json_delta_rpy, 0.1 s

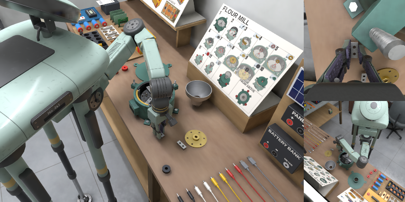R 328 -285 821, 0 0 -100, 95 -32 0, 16. Base. Camera -224 -598 1651, 59 38 -71, 53 -85 0

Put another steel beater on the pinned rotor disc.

{"arm": {"position": {"x": 0.0, "y": 0.0, "z": 7.0}, "grip": 0.00}}
